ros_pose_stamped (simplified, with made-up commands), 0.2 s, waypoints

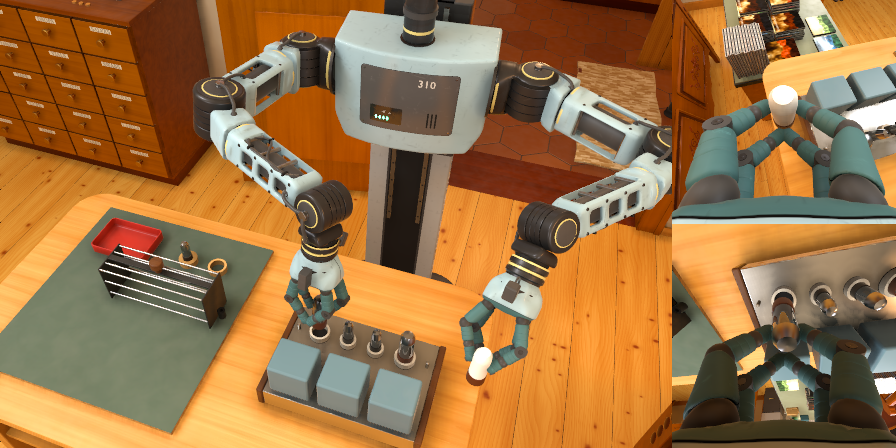R 563 -70 144, 20 -4 -98, 22 97 0, 18, tips 18 -16 129, 19 19 130, -19 4 129, -19 -4 129. L 611 216 194, 70 -25 -67, -34 -94 0, 19, tips 19 17 130, 19 -18 130, -19 -4 130, -19 4 130. Base. Camera 1120 124 976, -67 -18 -72, -26 97 0
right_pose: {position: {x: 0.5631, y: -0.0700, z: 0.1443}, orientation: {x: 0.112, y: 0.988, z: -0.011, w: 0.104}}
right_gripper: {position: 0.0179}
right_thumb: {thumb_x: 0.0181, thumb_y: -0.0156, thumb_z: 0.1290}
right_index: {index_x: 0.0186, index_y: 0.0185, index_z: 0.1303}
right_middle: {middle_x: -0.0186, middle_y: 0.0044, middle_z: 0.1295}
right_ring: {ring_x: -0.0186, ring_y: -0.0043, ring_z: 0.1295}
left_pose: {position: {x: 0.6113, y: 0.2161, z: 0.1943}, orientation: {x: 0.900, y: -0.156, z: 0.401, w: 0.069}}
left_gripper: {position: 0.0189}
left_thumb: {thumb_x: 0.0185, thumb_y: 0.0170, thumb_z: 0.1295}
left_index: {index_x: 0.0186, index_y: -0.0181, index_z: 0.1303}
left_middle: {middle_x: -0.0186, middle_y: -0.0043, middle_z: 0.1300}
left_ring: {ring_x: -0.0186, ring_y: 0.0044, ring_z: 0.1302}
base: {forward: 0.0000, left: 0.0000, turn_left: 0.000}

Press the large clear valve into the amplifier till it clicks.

right_pose: {position: {x: 0.5630, y: -0.0712, z: 0.1446}, orientation: {x: 0.112, y: 0.988, z: -0.011, w: 0.104}}
right_gripper: {position: 0.0033}
right_thumb: {thumb_x: 0.0183, thumb_y: 0.0174, thumb_z: 0.1081}
right_index: {index_x: 0.0186, index_y: -0.0313, index_z: 0.0873}
right_middle: {middle_x: -0.0186, middle_y: -0.0386, middle_z: 0.0835}
right_ring: {ring_x: -0.0186, ring_y: 0.0386, ring_z: 0.0835}
left_pose: {position: {x: 0.6112, y: 0.2160, z: 0.1944}, orientation: {x: 0.900, y: -0.156, z: 0.401, w: 0.069}}
left_gripper: {position: 0.0043}
left_thumb: {thumb_x: 0.0185, thumb_y: -0.0172, thumb_z: 0.1094}
left_index: {index_x: 0.0186, index_y: 0.0317, index_z: 0.0845}
left_middle: {middle_x: -0.0186, middle_y: 0.0395, middle_z: 0.0832}
left_ring: {ring_x: -0.0186, ring_y: -0.0391, ring_z: 0.0823}
